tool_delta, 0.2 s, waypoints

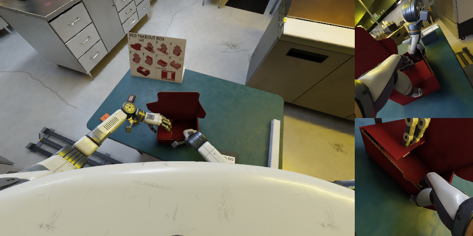R 61 794 254, 3 98 -19, -20 19 96, 0, tips 15 40 124, 18 53 125, 4 51 123, -12 46 120, -27 51 109. L -92 729 306, 32 94 -16, -95 32 1, 71, tips 15 -3 124, 21 -89 125, 4 -90 125, -12 -91 121, -28 -92 108. Base. Head 0 62. Camera 1562, 0 88 47, 100 0 0

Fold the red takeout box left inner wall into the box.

R499499505501500500500t503528487i501486494m500497499r501496498l500500500 L500501500500500500501t500500500i500500500m499499500r500500500l500500500 B500500500
